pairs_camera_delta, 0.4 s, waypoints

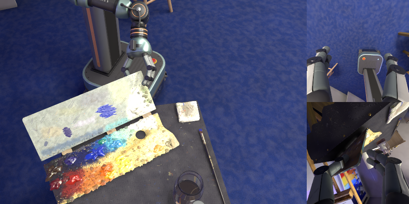R -52 -69 999, -2 100 -5, 89 -1 -45, 42, tips 0 -31 145, 12 29 147, -12 29 147. L 421 -575 1366, -2 59 81, -40 74 -54, 126, tips 0 75 145, 12 -74 147, -12 -74 147. Camera 1621, 2 -59 -81

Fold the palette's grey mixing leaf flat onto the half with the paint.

R: position x=+20 y=+19 z=-46 rotation rx=-1.3 ry=-13.5 rz=+10.2 grip=-1 thumb thumb_x=+0 thumb_y=+0 thumb_z=+1 index index_x=+0 index_y=+0 index_z=+0 middle middle_x=+0 middle_y=+0 middle_z=+0 | L: position x=+0 y=+0 z=+0 rotation rx=-0.1 ry=+0.0 rz=+0.0
